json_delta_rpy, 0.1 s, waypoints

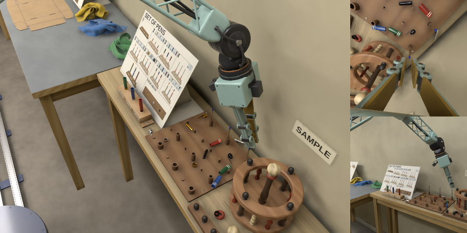R 970 -455 130, 16 -31 -94, 87 50 -1, 15. Camera 453 -895 869, 35 61 -71, 87 -49 0

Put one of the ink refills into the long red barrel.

{"arm": {"position": {"x": 2.0, "y": -2.2, "z": -15.0}, "rotation": {"roll": 0.1, "pitch": -0.5, "yaw": -0.2}}}
